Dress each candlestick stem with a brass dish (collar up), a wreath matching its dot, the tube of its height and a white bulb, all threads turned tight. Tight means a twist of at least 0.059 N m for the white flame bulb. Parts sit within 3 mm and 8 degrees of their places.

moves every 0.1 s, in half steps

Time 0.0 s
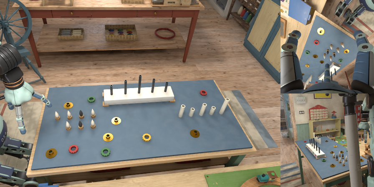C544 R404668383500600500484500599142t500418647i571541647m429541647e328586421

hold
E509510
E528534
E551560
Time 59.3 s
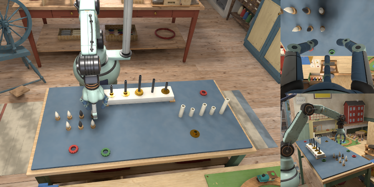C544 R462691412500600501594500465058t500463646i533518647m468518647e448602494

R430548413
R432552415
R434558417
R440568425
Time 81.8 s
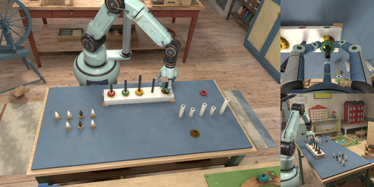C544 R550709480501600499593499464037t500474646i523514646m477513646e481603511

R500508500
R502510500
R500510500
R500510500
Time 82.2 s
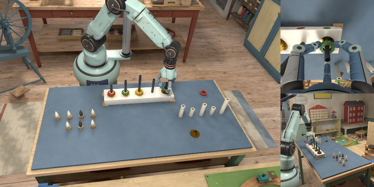C544 R551712480501600499593499464037t500474646i523514646m477513646e481604510

R500508500
R500508500
R500510500
R500510500
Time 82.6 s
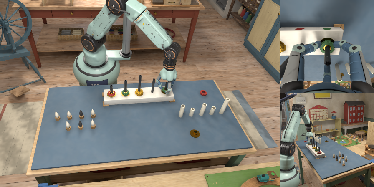C544 R550713480501600499593499464037t500474646i523514646m477513646e482604510

R500506500500498500500t500505498i494496498m506496498
R500502500500496500500t500499500i499500500m501500500
Rt500498500i502501500m498501500
Rt500496500i504502500m496502500
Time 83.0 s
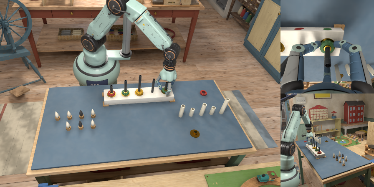C544 R550714480501600499594499466040t500472646i524514646m476514646e482605509

Rt500493500i506503500m494504500
Rt500493500i506503500m494503500
hold
hold
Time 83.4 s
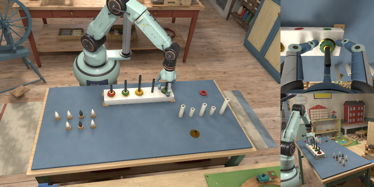C544 R550714480501600499594499466053t500465646i530517646m470517646e482605509

R500480500
R500456500
R500434500
R500424498t500504500i497498500m504498500
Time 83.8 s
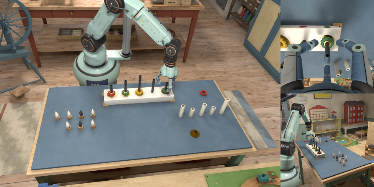C544 R550706480501600499594499466055t500464646i531518646m469517646e479602511

R507424488
R517434471i497498501
R533454438t500504501i497498501m504498501
R546476412t500504500i496498500
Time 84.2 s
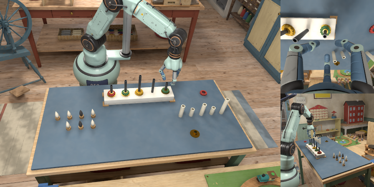C544 R554691473501600499594499466047t500469646i528516647m473515646e480602510

R553496399502502502500t500504500i496498500m503498500
R553510399t500503499i494497498m505497498
R552526404t500500501i499500500m501499500
R546538416t500504499i495497498m506497498
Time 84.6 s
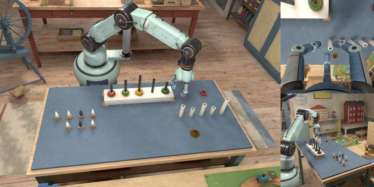C544 R565692454500600501594500465037t500473646i523513646m477513646e494620499

R531546441t500500501i501500500m500501500
R517542471i501500501m499501501
R506524490t500499500
Rm498501501
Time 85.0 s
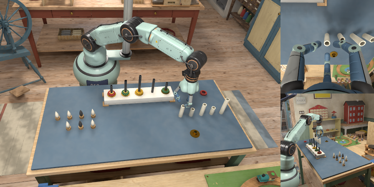C544 R570700443500600500594500465037t500473647i523513646m478513646e500631493

hold
hold
R500516500
R500530498
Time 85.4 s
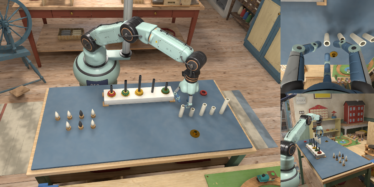C544 R570701443500600500594500465038t500473646i524513647m477514647e500631493

R500534498
R500532500t500505501i494497500m506496500
R500526500t500511501i489494500m511493500
R500518500t500509500i492496500m508495500
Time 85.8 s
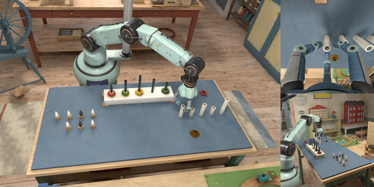C544 R570709443500600500594500465028t500478647i519511647m481511647e500633493

Rt500505498i494496497m506496497
Rt500502499i499499499m503498499
Rt500505498i494497497m506497497
Rt500509497i489494496m511494496
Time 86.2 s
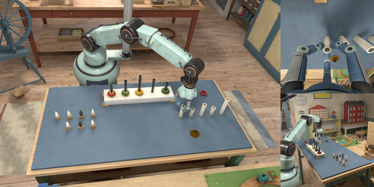C544 R570710443500600500594500465019t500483646i515509646m485508646e500633493

Rt500512495i485492493m514492493
hold
R500498500
R500486500m514493492
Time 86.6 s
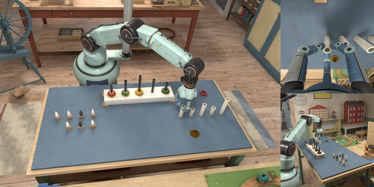C544 R570710443500600500594500465016t500484646i514509646m486507646e500633493

R498468500i487491492
R492446502
R482430505
R455420512
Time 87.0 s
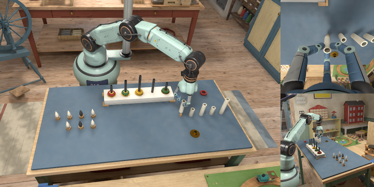C544 R568699443500600500594500465016t500484646i514508646m486507646e498628494

R427422521
R407428526
R401440529
R397450531
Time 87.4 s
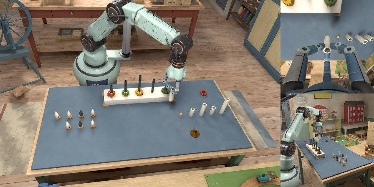C544 R550683448501600499594499465016t500484646i514508646m486507646e481608501

R393456531
R391462531
R391464533i488491493m515494492
R391468533
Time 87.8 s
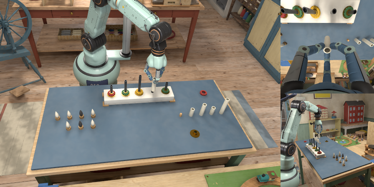C544 R526674455501600499594499465016t500484646i514508646m486507646e461595512

R389472535
R392478537
R396486539
R412498536
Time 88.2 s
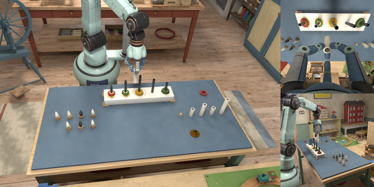C544 R505670463501600500594499465016t500484646i514508646m486508646e444588526

R435508531
R465512522
R488512511
R498508504
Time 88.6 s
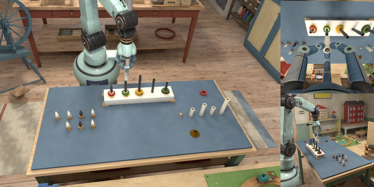C544 R493672469501600500594499465016t500484646i514508646m486508646e438586533

hold
hold
hold
R498500502
R498502506
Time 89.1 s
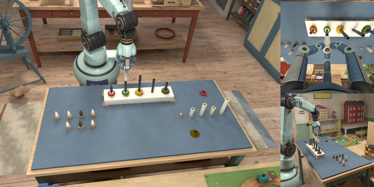C544 R493672469500600500594500465016t500484646i514508646m486508646e438586533

R498506508
R498508508
R498508506i487492493m513493493
R498510502
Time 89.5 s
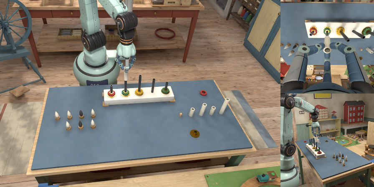C544 R493674471500600500594500465016t500484646i514508646m486508646e438586534

R498510500
R500510500
R500512500
R500512500
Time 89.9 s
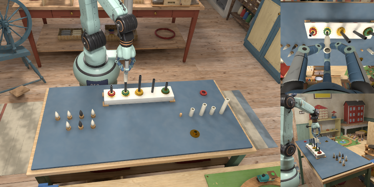C544 R493676471500600500594500465016t500484646i514508646m486508646e438586533

R500508500
hold
hold
hold
R500516500
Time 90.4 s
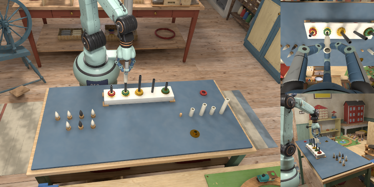C544 R493677471500600500594500465016t500484646i514508646m486508646e438586533

R500534500
R500546500498502500500
R500554500
R500554500500500500500
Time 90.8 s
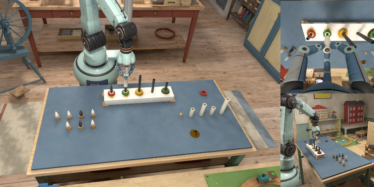C544 R493687471500600499593500464016t500484646i514508646m486508646e440587530

R500550500
R500538500
R500526500t500508497i490494495m511495495
R500512500500498500500t500503499i497498499m504498499
